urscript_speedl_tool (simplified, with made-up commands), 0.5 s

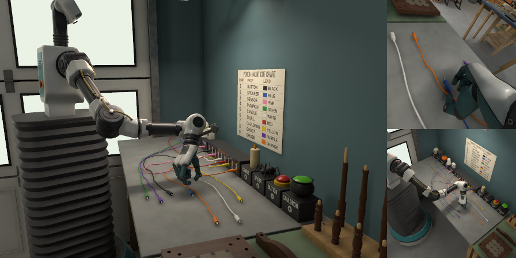R -8 388 986, 22 97 -10, -62 6 -78, 12, tips 17 28 107, 18 66 108, 6 43 74, -10 40 66, -21 39 60. Base. Camera 419, 0 19 98, 100 2 0

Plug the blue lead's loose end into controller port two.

speedl(in_tool([0.006, 0.009, 0.002, -0.01, 0.01, 0.01]), a=5)
rq_move(224)
set_thumb([0.000, 0.000, 0.000])
set_index([0.000, 0.000, 0.000])
set_middle([0.000, 0.000, 0.000])
set_ring([0.000, 0.000, 0.000])
set_little([0.000, 0.000, 0.000])
set_base([0.000, 0.000, 0.000])
